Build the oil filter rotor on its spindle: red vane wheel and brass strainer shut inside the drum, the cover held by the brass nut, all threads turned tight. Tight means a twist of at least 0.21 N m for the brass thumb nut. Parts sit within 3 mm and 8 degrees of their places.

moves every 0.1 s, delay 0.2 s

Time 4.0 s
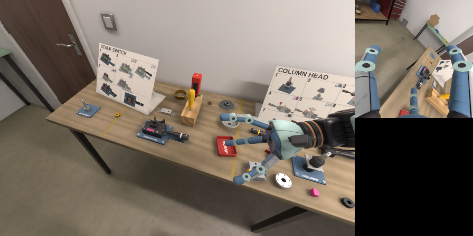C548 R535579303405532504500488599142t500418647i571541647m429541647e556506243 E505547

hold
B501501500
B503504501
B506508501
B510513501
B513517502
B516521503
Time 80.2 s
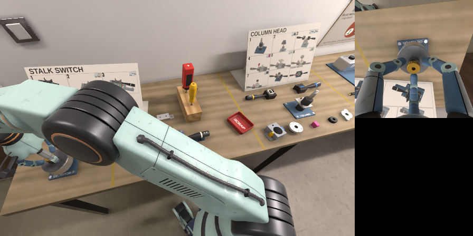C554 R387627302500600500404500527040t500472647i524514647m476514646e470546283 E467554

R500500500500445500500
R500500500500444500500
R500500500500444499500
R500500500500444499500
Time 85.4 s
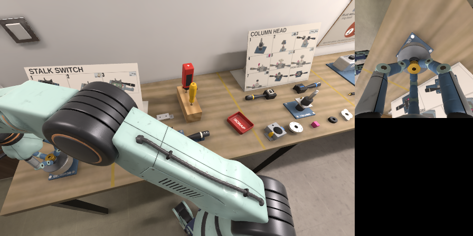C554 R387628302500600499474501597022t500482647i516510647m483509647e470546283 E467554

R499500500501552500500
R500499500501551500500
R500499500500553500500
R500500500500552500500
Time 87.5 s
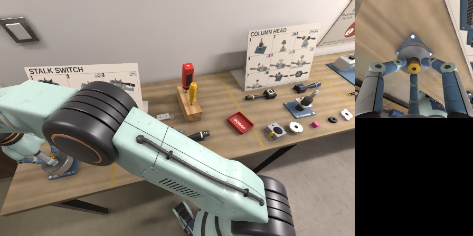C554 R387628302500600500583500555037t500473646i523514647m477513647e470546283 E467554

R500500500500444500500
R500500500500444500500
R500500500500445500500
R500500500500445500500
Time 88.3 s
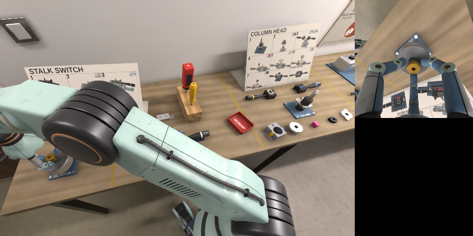C554 R387628302499600500437500578037t500473646i523513647m477513647e470546283 E467554

R500500500500445500500
R500500500500444500500
R500500500500445500500
R500500500500445500500
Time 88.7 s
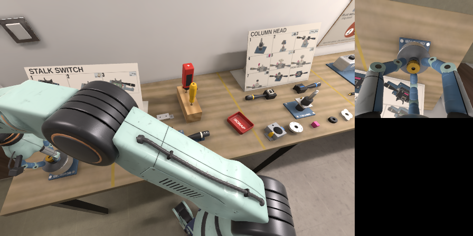C554 R387628302500600500400500505037t500473646i523513647m477513647e470546283 E467554

R500500500500445499500
R500500500500444499500
R500500500500445500500
R500500500500444500500
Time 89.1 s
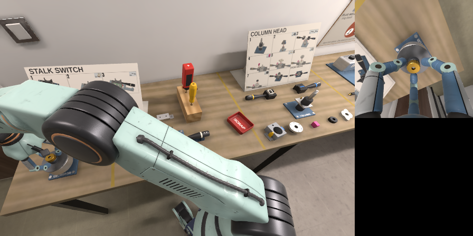C554 R387628302500600500429500430037t500473646i523513647m477513647e470546283 E467554

R500500500500446500500
R500500500500445500500
R500500500500445500500
R500500500500444500500
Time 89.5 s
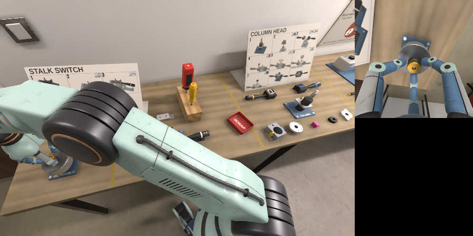C554 R387628302500600500513500401037t500473646i523513647m477513647e470546283 E467554

R500500500500444500500
R500500500500449500500
R500500500500468500500
R500500500500489500500
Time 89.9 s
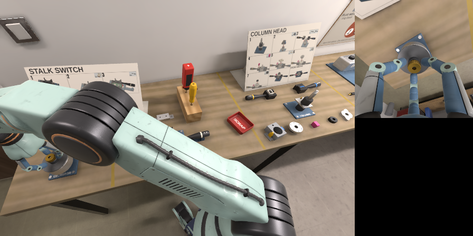C554 R387628302500600500576500435037t500473646i523513647m477513647e470547283 E467554

R500500500500498500500
hold
hold
Rt500505500i496497500m505498500
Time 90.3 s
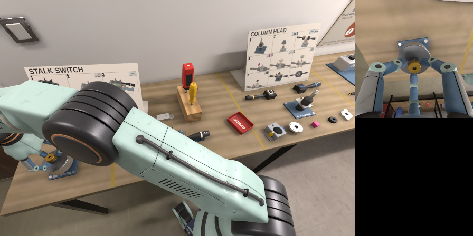C554 R387628302500600500592500460037t500473646i523513647m477513647e470547283 E467554

hold
Ri496497500m505498500
Rt500505500i495497500m505497500
Ri495498500m504497500
Rt500504500i499500500m502498500
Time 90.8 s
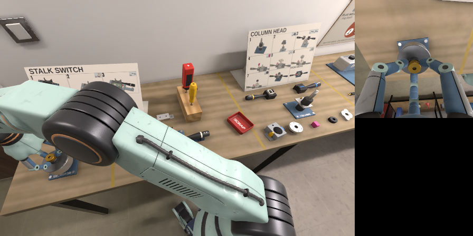C554 R387628302500600500591500459028t500478646i520511647m481511647e470547283 E467554

Rt500502499i495497498m505497498
Rt500508496i487493493m512493493
Rt500513493i480489489m519489489
Rt500514493i479488488m520489488
R500500500500504500500
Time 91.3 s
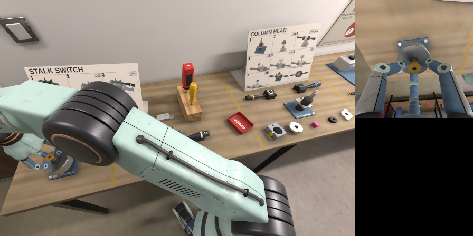C554 R387628302500600500591500459023t500481646i518510647m484510647e470547283 E467554

R500500500500522500500i481489489
R500500500500541500500
R500500500500550500500i480490489m518489490
R500500500500552500500
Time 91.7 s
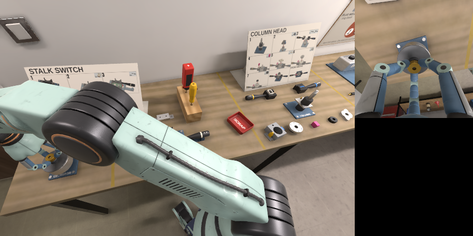C554 R387628302500600500580500440022t500482646i518509647m484510646e470547283 E467554

R500500500500552500500
R500500499500553500500
R500500499500553500500
R500500499500553500500
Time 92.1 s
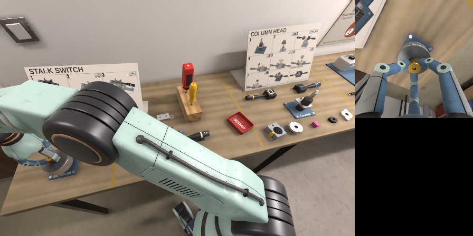C554 R387628302500600500516500401022t500482646i518509647m485510646e470547283 E467554

R500500499500552500500
R500500499500552500500
R500500499500552500500
R500500499500552500500
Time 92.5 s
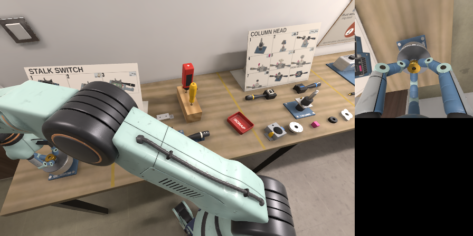C555 R387628302500600500441500419022t500481646i517509646m484509646e470547283 E467554

R500500499500553500500
R500500499500552500500
R499500499500552500500
R499500499500551500500
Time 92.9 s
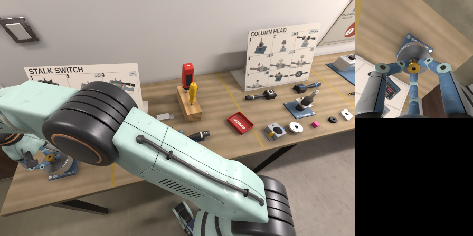C555 R387628302500600500401500485022t500481646i517509646m484509646e470547283 E467554

R499500499500553501500
R499500499500553501500
R499500499500553500500
R499500499500552500500
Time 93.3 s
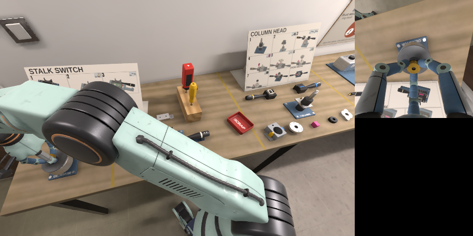C555 R387628302500600500419500558022t500481646i517509646m484509646e470547283 E467554

R499500499500553500500
R499500499500552501500
R499500500500553501500
R499500500500553500500
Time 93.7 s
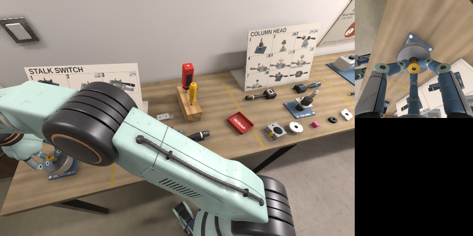C554 R387628302500600500483500598022t500481646i517509646m484509646e470547283 E467554

R499500500500553500500
R499500500500552500500
R499500500500551500500
R499500500501553500500
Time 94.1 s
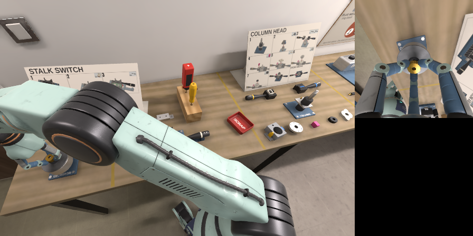C554 R387628302500600499557500582022t500481646i517509646m484509646e470547284 E467554

R499500500501552500500
R499500500500549500500
R500500500500530501500
hold
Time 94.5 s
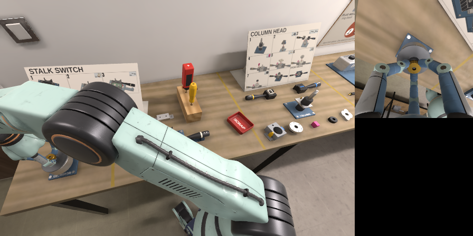C554 R387628302500600500598500519022t500482646i517509646m484510646e470547283 E467554

R499500500500502500500
R499500500
hold
Rt500510495i485493492m514491492
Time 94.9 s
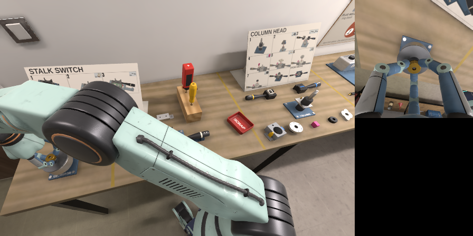C554 R387628302500600499600500500022t500482646i517509646m484510646e470547284 E467554

R500500500500499500500t500504499i495498498m505497498
R500500500500498500500t500499500i501500500m499501500
R500500500500496500500t500497500i502501500m497502500
R500500500500492500500t500495500i504502500m496502500
R500500500500474500500t500493500i504503500m494503500
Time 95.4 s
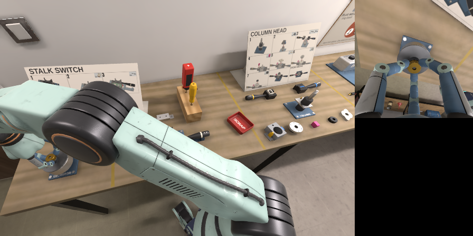C554 R387628302500600499600500502025t500480646i519510647m483510647e470546283 E467554

R500500500500456500500t500496501
R500500500500447500500t500498500m497501500
R500500500500444500500
R500500500500445500500
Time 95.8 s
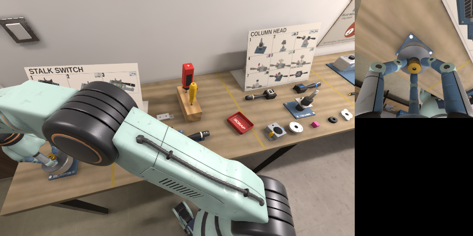C554 R387628302500600500588500547036t500474647i523513647m477513647e470546283 E467554

R500500500500444500500
R500500500500445500500
R500500500500445500500
R500500500500444500500
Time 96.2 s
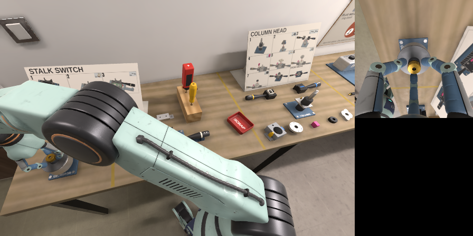C554 R387628302500600500525500597036t500474646i523513647m477513647e470546283 E467554

R500500500500444500500
R500500500500445500500
R500500500500445500500
R500500500500444499500
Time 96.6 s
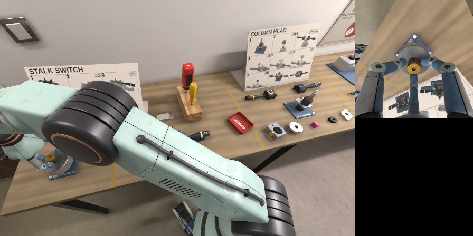C554 R387628302499600500446500584037t500474646i523513647m477513647e470546283 E467554

R500500501500445499500
R499500500500444500500
R500500500500444500500
R500500500500445500500
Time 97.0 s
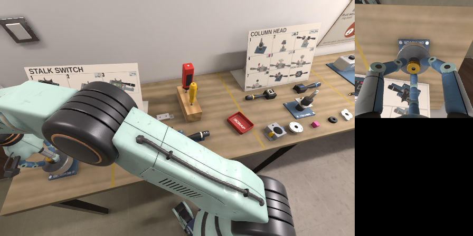C554 R387628302500600500401500516037t500474646i523513647m477513647e470546283 E467554

R500500500500444500500
R500500500500444500500
R500500500500445499500
R500500500500445499500
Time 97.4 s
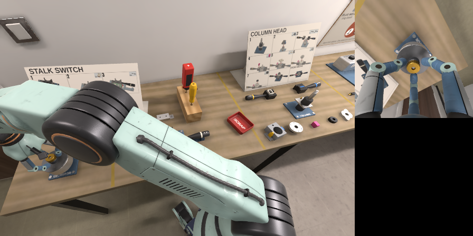C554 R387628302499600500422499438037t500474646i523513647m477513647e470546283 E467554

R500500500500445500500
R500500500500445500500
R500500500500444500500
R500500500500445500500
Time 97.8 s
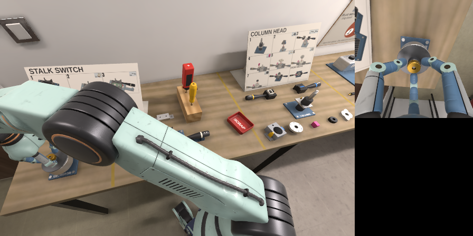C554 R387628302500600500493500400037t500474646i523513647m477513647e470547283 E467554

R500500500500445500500
R500500500500444500500
R500500500500448500500
R500500500500468500500
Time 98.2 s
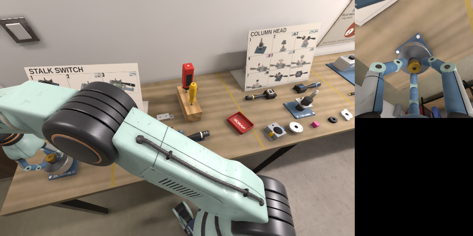C554 R387628302500600500569500428037t500474646i523513647m477513647e470547283 E467554

R500500500500488500500
hold
hold
Rt500504501i495497500m505497500
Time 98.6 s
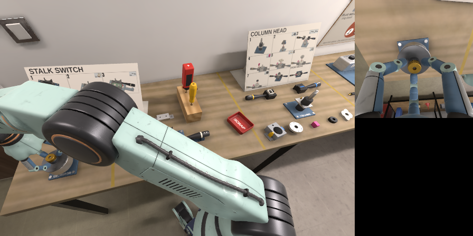C554 R387628302500600500592500460037t500474646i523513647m477513647e470547283 E467554

hold
Rt500504500i495497500
Rt500506500i495497500m505497500
Rt500506500i499499500m505497500
Ri499500499m501500500
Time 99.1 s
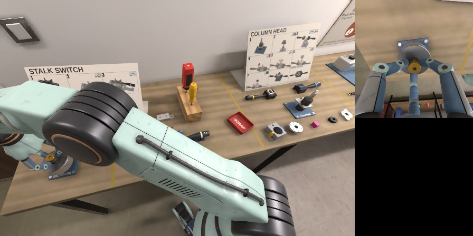C554 R387628302500600500592500460027t500478647i519511647m481510647e470547283 E467554

Rt500503498i493496497m505497497
Rt500509495i485491493m513493493
Rt500514492i479488489m519489489
Rt500515492i479488488m520489488
R500500499500503500500
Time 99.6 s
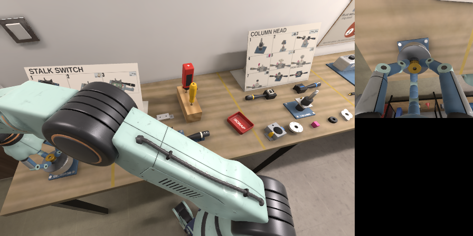C554 R387628302500600500591500460023t500481647i517510647m483509647e470547283 E467554

R500500499500522500500t500514493m520490489
R500500500500541500500m519490489
R500500500500550500500
R500500500500552500500
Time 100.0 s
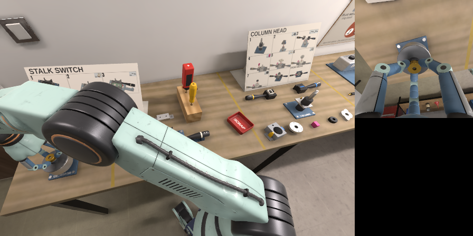C554 R387628302500600500580500440022t500482646i518509647m484510646e470547283 E467554

R500500499500552500500
R500500499500553500500i479491489m517488490
R500499499500553500500
R500500499500551500500
